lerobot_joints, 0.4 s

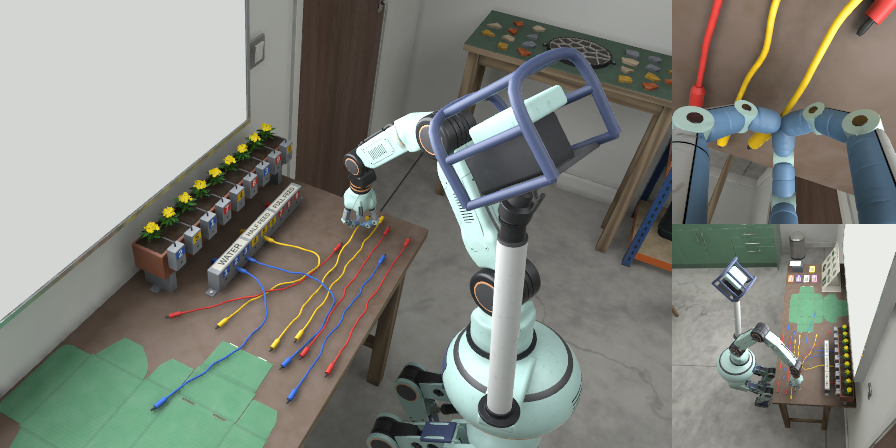R joints 24 22 106 -5 39 -16, 415 -227 32, -1 -14 -99, 100 -6 0, 0, tips 0 -12 133, 5 3 134, -5 2 135. Torso joints 137. Base. Camera -55 1090 1228, 29 -70 -65, -89 -44 8
{"j1.pos": 23.7, "j2.pos": 22.4, "j3.pos": 105.7, "j4.pos": -5.2, "j5.pos": 38.7, "j6.pos": -16.0, "grip.pos": 0, "thumb_x.pos": 0.0, "thumb_y.pos": -11.8, "thumb_z.pos": 133.5, "index_x.pos": 5.1, "index_y.pos": 2.9, "index_z.pos": 133.7, "middle_x.pos": -4.6, "middle_y.pos": 2.0, "middle_z.pos": 134.6, "t1.pos": 137.0, "forward.pos": 0.0, "left.pos": 0.0, "turn_left.pos": 0.0}

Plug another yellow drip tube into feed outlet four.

{"j1.pos": 23.7, "j2.pos": 22.5, "j3.pos": 105.6, "j4.pos": -5.2, "j5.pos": 38.7, "j6.pos": -16.0, "grip.pos": 5, "thumb_x.pos": 0.0, "thumb_y.pos": 2.6, "thumb_z.pos": 123.2, "index_x.pos": -12.9, "index_y.pos": -7.9, "index_z.pos": 116.6, "middle_x.pos": 15.5, "middle_y.pos": -8.9, "middle_z.pos": 115.5, "t1.pos": 136.9, "forward.pos": 0.1, "left.pos": 0.0, "turn_left.pos": 0.0}
